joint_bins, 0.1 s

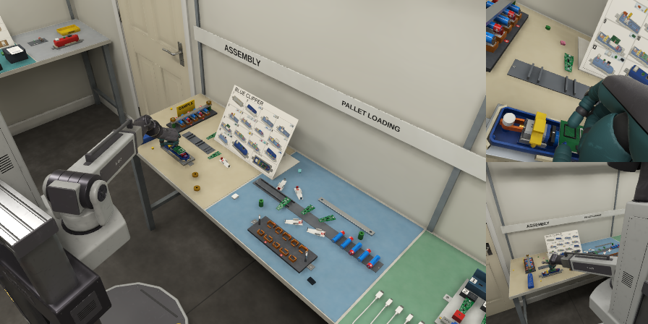R joints -25 78 56 -31 -49 70, 655 219 884, 11 18 -98, 89 -46 2, 7, tips 17 29 104, 18 67 105, 7 36 87, -9 31 79, -18 32 70. Torso joints 682. Base. Camera -373 -975 2065, 61 45 -65, 59 -81 -1

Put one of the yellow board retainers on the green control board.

116 129 141 122 103 160 23 128 129 128 128 128 128 128 128 128 128 128 128 128 128 128 128 128 128 128
